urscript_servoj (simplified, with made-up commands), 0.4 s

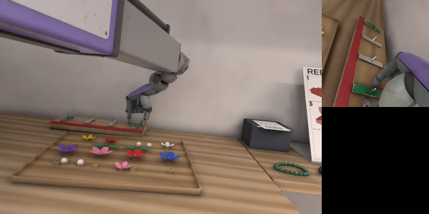R joints 7 85 318 37 -83 -88, 851 10 41, 0 0 -100, 23 97 0, 13, tips 15 25 122, 15 71 123, 6 35 81, -8 32 76, -18 31 67. Torso joints 627. Base. Camera 77 -215 225, 97 18 -16, 20 -98 9
servoj([0.1285, 1.4901, 0.318, 0.6466, -1.4438, -1.5399])
rq_move(220)
set_thumb([0.015, 0.025, 0.122])
set_index([0.015, 0.071, 0.123])
set_middle([0.006, 0.035, 0.081])
set_ring([-0.008, 0.032, 0.076])
set_little([-0.018, 0.031, 0.067])
set_torso([0.627])
set_base([0.000, 0.000, 0.0000])

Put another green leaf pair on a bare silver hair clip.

servoj([0.1284, 1.4936, 0.317, 0.6463, -1.4464, -1.5377])
rq_move(217)
set_thumb([0.015, 0.024, 0.122])
set_index([0.015, 0.070, 0.123])
set_middle([0.007, 0.036, 0.086])
set_ring([-0.008, 0.031, 0.077])
set_little([-0.018, 0.032, 0.069])
